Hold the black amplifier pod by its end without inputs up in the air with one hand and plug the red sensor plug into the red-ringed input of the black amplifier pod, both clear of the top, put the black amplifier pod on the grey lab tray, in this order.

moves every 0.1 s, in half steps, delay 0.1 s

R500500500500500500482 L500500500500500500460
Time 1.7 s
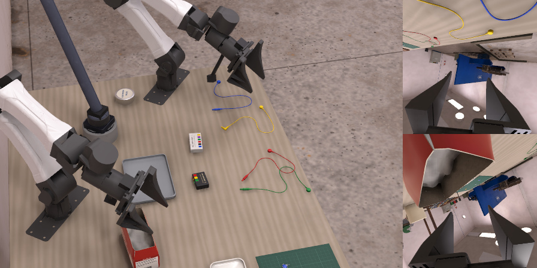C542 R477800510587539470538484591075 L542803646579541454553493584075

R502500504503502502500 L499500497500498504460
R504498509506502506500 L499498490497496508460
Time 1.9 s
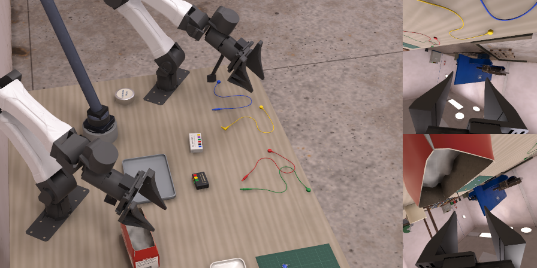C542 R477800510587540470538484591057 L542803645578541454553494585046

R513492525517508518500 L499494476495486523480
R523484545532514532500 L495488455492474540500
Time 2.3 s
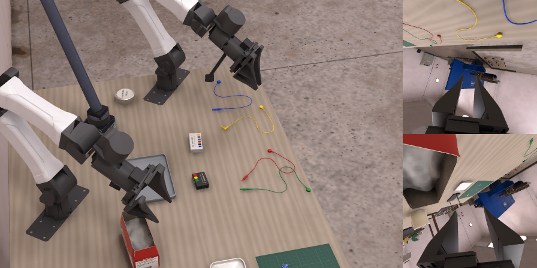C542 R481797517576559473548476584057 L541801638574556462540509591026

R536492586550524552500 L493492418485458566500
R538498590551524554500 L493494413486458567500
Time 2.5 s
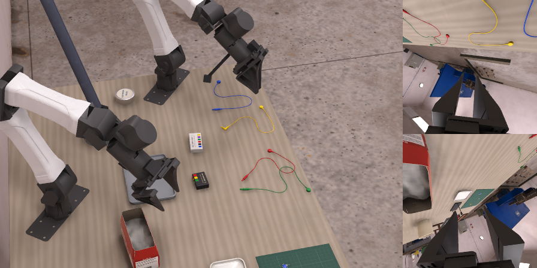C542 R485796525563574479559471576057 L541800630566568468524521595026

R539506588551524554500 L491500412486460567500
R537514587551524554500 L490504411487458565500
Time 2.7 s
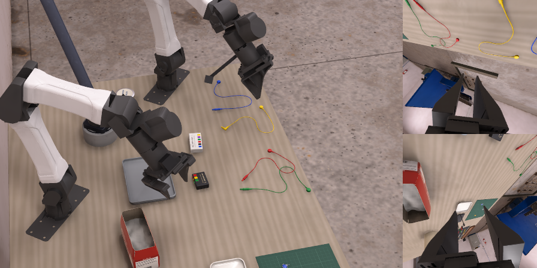C542 R488797534548587488569470566057 L541799621554579472507529595026

R537522587551524554500 L489510408486458567500
R533530587551524554500 L490514411486458567500
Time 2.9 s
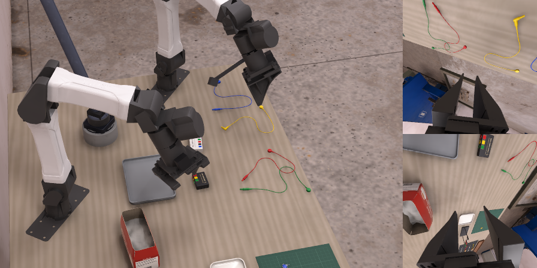C542 R492798542532595500579473555057 L540800613539588474487534593026

R531542583551524554500 L490520411486458567500
R528554579551524554500 L489524413486456567500
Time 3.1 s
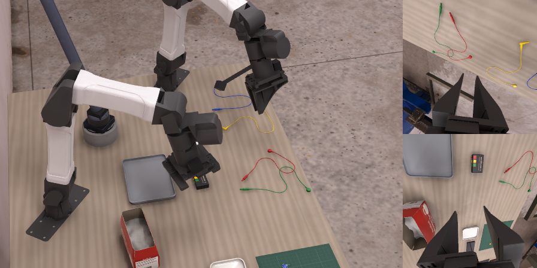C542 R495802550516598515587479545057 L539802604523594473467533588026

R525564570550524552500 L490528418487456565500
R523572562549524550500 L492532426486456567500
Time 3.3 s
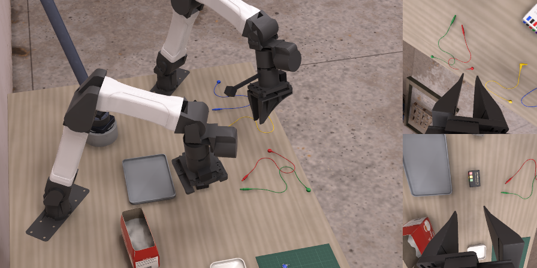C542 R498808556502595530593488535057 L538804596507595471449529581026

R519570549538518541500 L493538432487458565500
R513562539525510525500 L492542438487460563500
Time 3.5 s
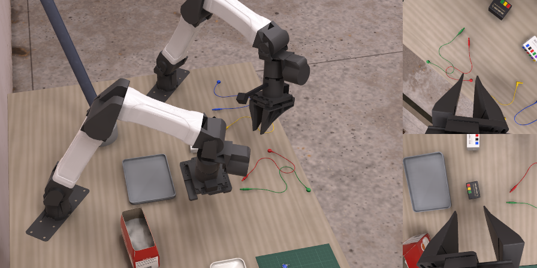C542 R499814562490590543596497528057 L538807590492594466433520572026

R508544524 L490544449490468550500
R506526513 L487540461492480535500
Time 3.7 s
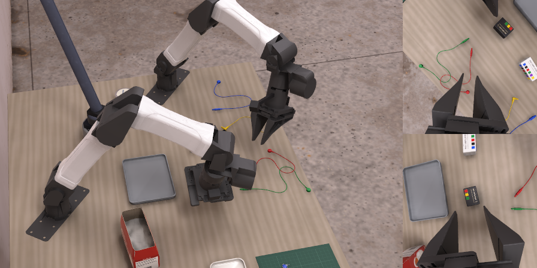C542 R500819564487587547596500526057 L537812584479590461423509563026

L492530476496490518500
L497520486
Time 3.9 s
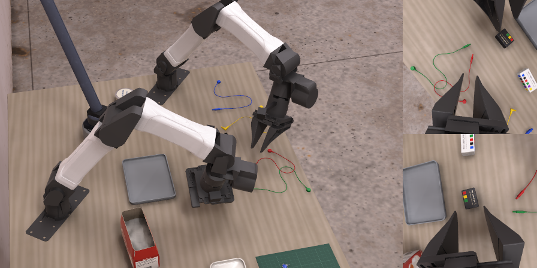C542 R501820565487587547596500526057 L536814582474587459420505560026

hold
L499504497
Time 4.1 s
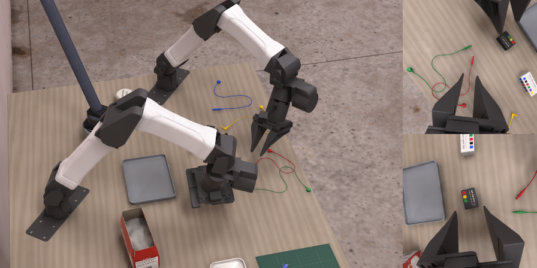C542 R501820565487587547596500526057 L536816581474587458420504560026

hold
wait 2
R497512508503498502500 L492504490498500499500
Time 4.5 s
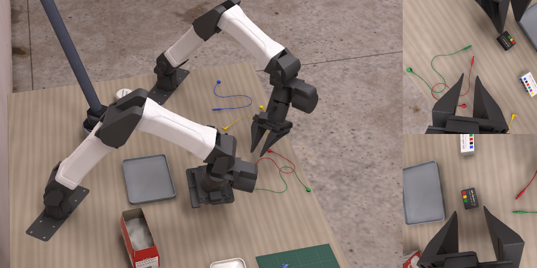C542 R501820565487587547596500526057 L536816581474587458420504560026

R498524515506496501500 L483510482497502498500
R498536518508494503500 L477518476496502495500
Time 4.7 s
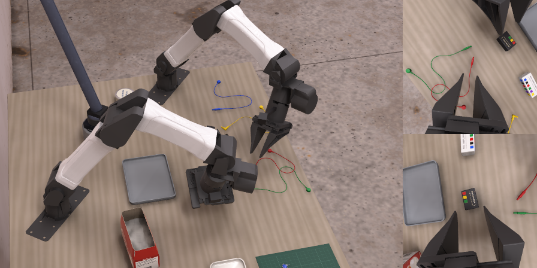C542 R500822566486586549596500527057 L534817580474587458420505560026

R500540514506494501500 L477526473496502495500
R499536509504496500500 L477534473496504495500
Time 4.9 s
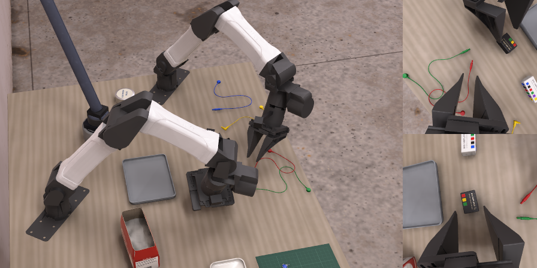C542 R500826567484585550596500529057 L532819577475587457421507560026

R499526506 L480540476
R499516502 L484544480497504498500
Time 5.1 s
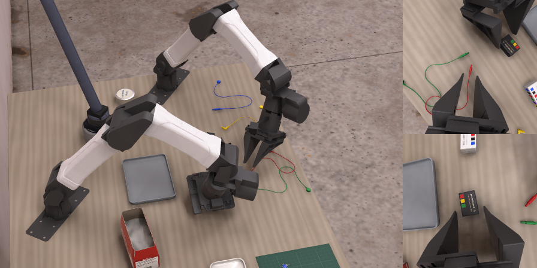C542 R500829568484585551595500530057 L530822575476587456422509561026

L487544487497502498500
L493536493
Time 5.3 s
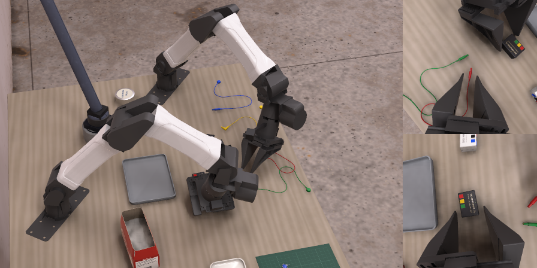C542 R500829568484585551595500530057 L529827573476586456422510562026

L495528497
L498518499
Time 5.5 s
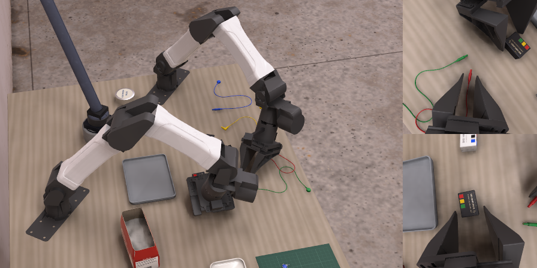C542 R500829568484585551595500530057 L528829573476586455422511562026

L500510500
hold
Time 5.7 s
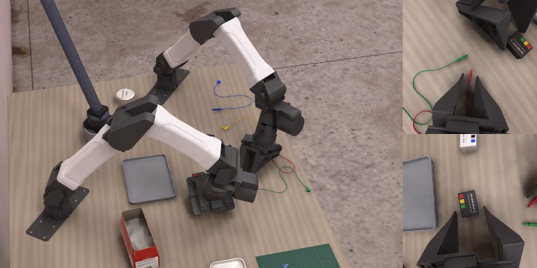C542 R500829568484585551595500530057 L528830573476586455422511562026

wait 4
R499502502502500501460 L501506498501500498474
R499502502502500501460
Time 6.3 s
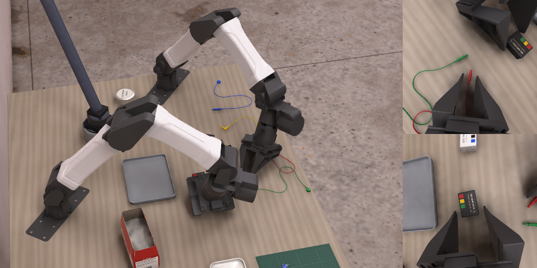C542 R500829568484585551595500530057 L528830573476586455422511562024

R500504500500500500460
R500502500500498500465 L502506501
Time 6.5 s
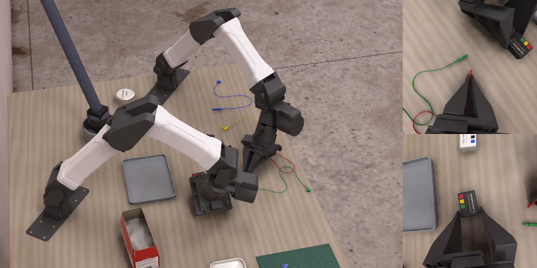C542 R500829568484584551596500530035 L528830573476586455422511562005

hold
hold
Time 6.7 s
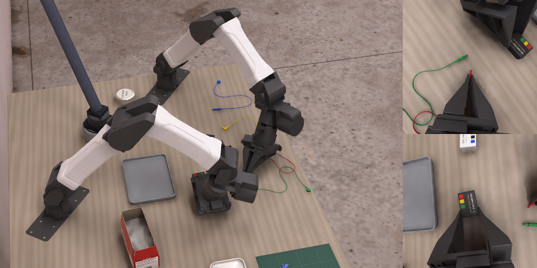C542 R500829568484584551595500530034 L528830573476586455422511562005

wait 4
R498496499 L502502501
R498486499 L503498499
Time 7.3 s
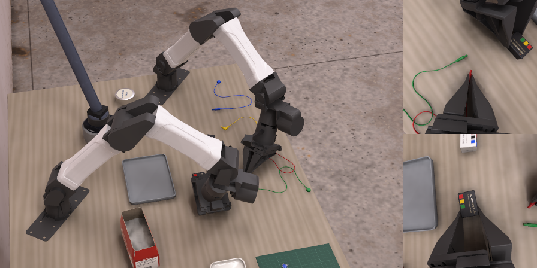C542 R500829568484584551595500530034 L528830573476586455422511562005

R496468500506494494500 L503492499
R495450497517482485500 L504482500
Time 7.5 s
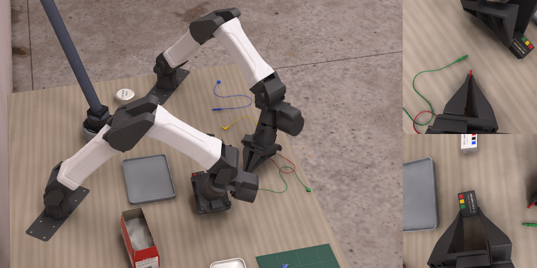C542 R500827567484584552595499531034 L529829573476586455422511562005

R493442496528468470500 L505476503
R494444494536456454500 L507470504
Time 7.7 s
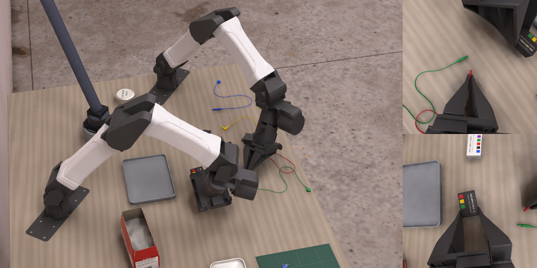C542 R499822567486581557591488539034 L529827573476586455422511562005

R493452496536448442500 L508470503
R490458496530444434500 L509468501499502497500
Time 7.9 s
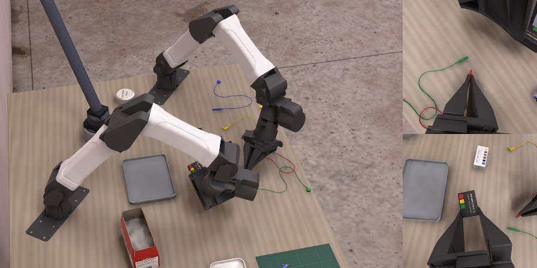C542 R499817567490576565580468551034 L529824573476586455422511562005

R488464497520444430500 L507468500498504499500
R487466499508446427500 L508470498498504499500
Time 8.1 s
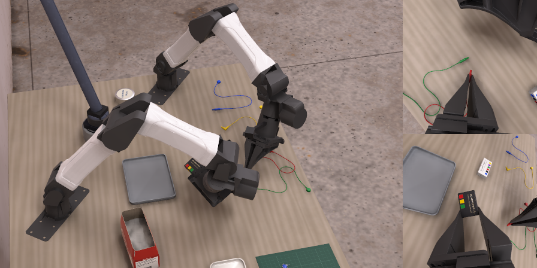C542 R498815566493573568565452558034 L530822573476586455423511563005

R488468497495448426500 L507470497
R489472495483450426500 L506470499500504500500
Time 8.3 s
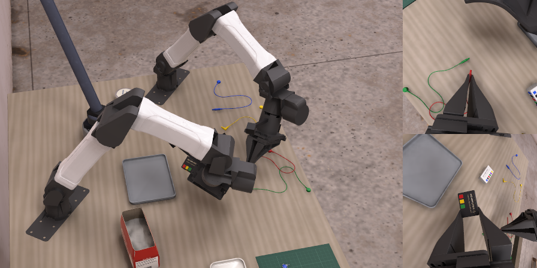C542 R496811566500574568534436569034 L531818573476586454424512563005

R490478494468454430500 L504472500499504502500
R492484495455456436500 L506470499497504501500
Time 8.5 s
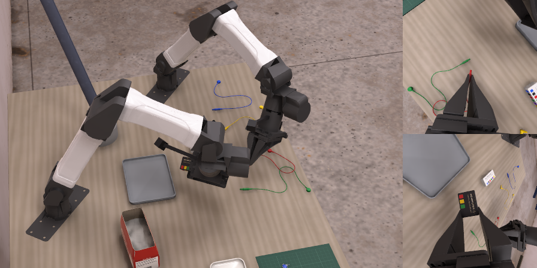C542 R496809565508578561508438578034 L531815573475586455424512564005

R492486497444458446500 L506472499497504501500
R496490500435458457500 L506470499498504499500
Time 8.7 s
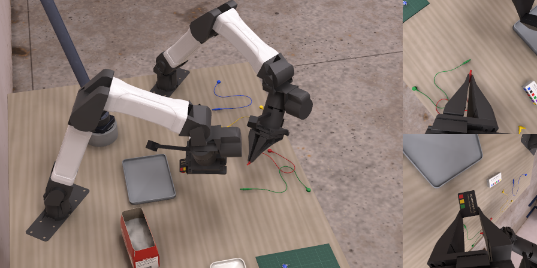C542 R495808565516586549486453587034 L532813572475585454425513565005

R497494501426458468500 L506470499498504499500
R500498500422458477500 L505468496497504501500
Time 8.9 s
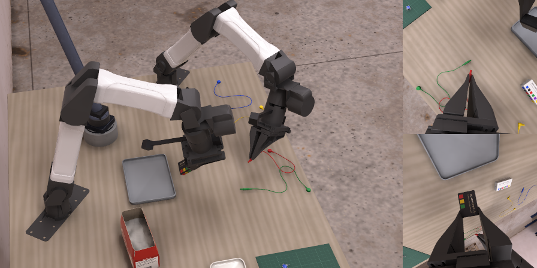C542 R495807565521593530470477593034 L533810572475585454426514566005

R502496501421456486500 L503470495497506501500
R504494500422454493500 L500468493497506501500
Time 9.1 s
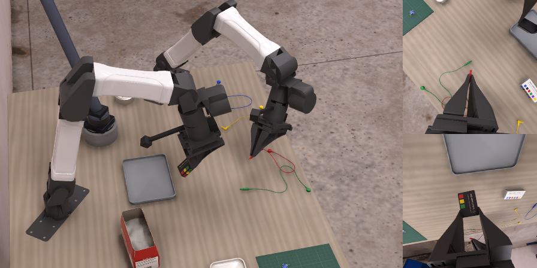C542 R495807565523597509457502590034 L533807572474585454427514567005

R506494501420452499500 L495468492497506501500
R508494503421450505500 L494468491497506501500
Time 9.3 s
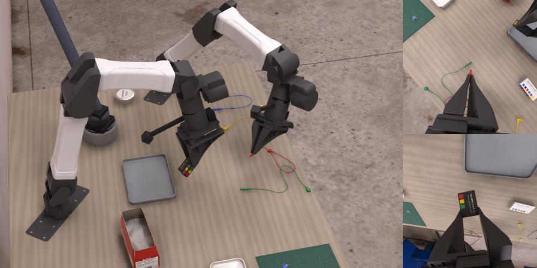C542 R495807565524596488444524579034 L533804571473584453428515568005

R508492505424448509500 L492470490498506499500
R511490505426446513500 L488472493498506499500
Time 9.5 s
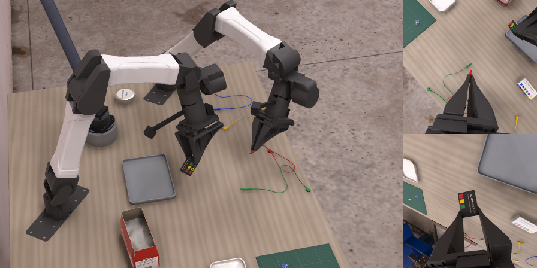C542 R496806566526591468431540560034 L532801570472584453430515569005

R511490505430444517500 L485472493497506501500
R511488505430442522500 L480474494496506500500
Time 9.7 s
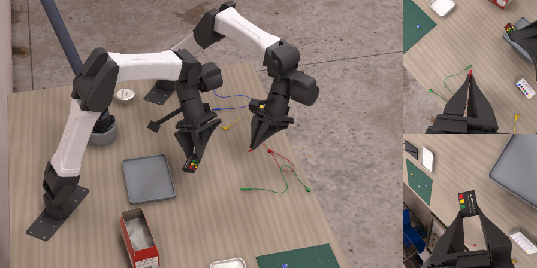C542 R497805566528583453420548536034 L531798570472584453431516571005

R511488505433442524500 L478474493496506500500
R514486504436440526500 L474478496496506500500
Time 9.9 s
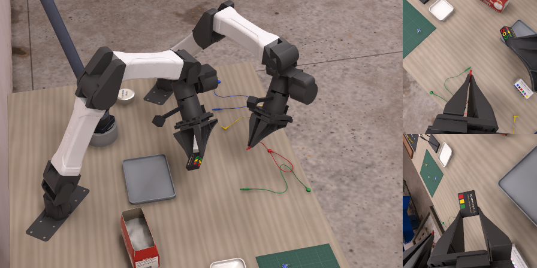C542 R498804567532574441412546510034 L529796569471583453432517572005

R514484504440438531500 L472482496496506500500
R514480504443438535500 L468484499496506500500
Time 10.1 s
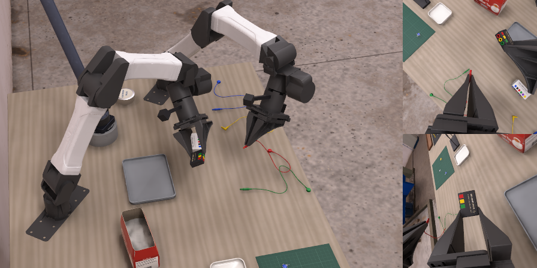C542 R499803567538565435409537484034 L527794569470583452434518572005

R512478503446438537500 L469490500497506498500
R512476503451440537500 L468496501497506498500
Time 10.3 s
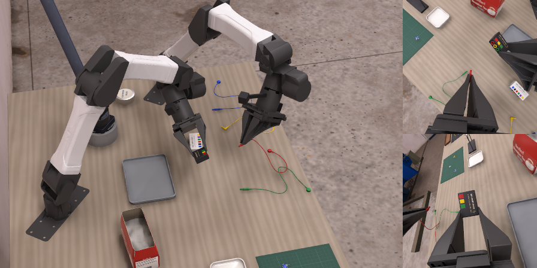C542 R500801567544559432411521460034 L524793569470582452435519574005

R511480505457446534500 L469500504496506500500
R510484504466458528500 L470502507496506500500
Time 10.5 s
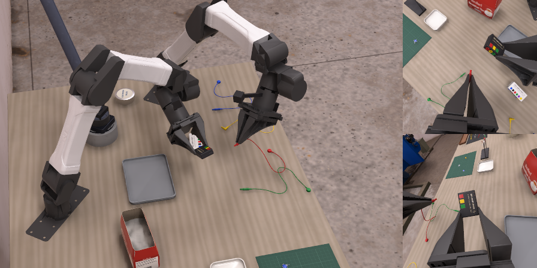C542 R501799568550554432418504443034 L521793569469582452436520574005

R506488501478472519500 L474502507
R504492500488484511500 L481502507498504499500
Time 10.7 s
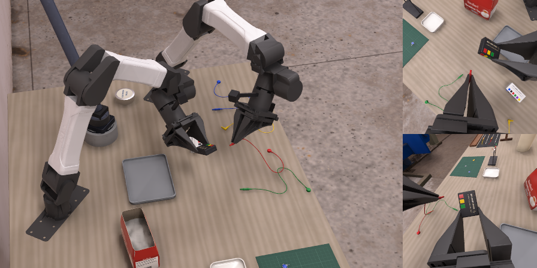C542 R502798568552553433423495436034 L519794569468581451437521575005

R502494501 L488502504
hold
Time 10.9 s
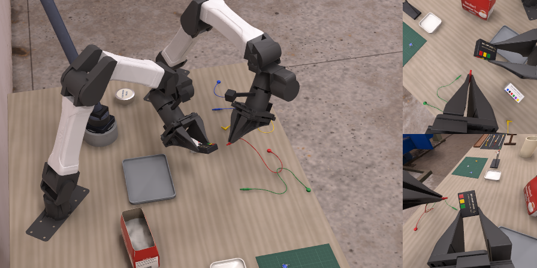C542 R502798568553553434427490433034 L517794570468581452438521576005

hold
hold
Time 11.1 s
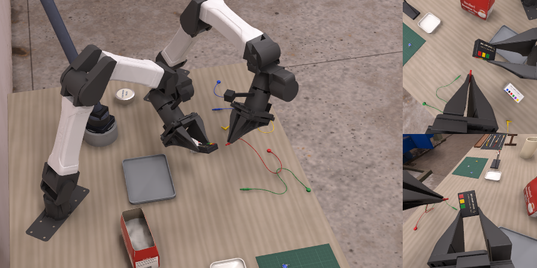C542 R502798568553553434427490433034 L517794570468581452438521576005

hold
hold
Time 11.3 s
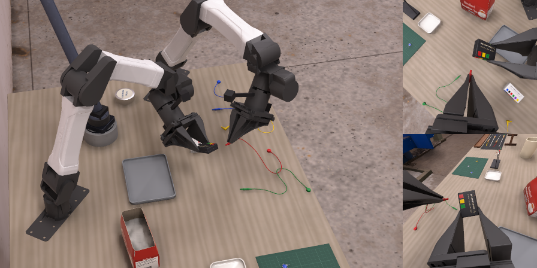C542 R502798568553553434427490433034 L517794570468581452438521576005

hold
hold
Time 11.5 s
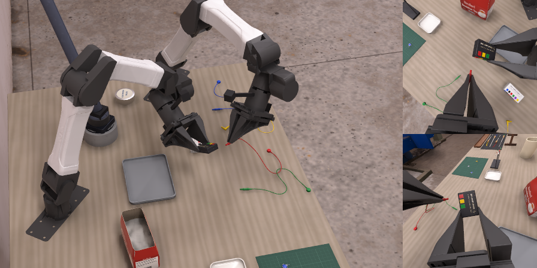C542 R502798568553553434427490433034 L517794570468581452438521576005

L493494500
L488492500501500498500
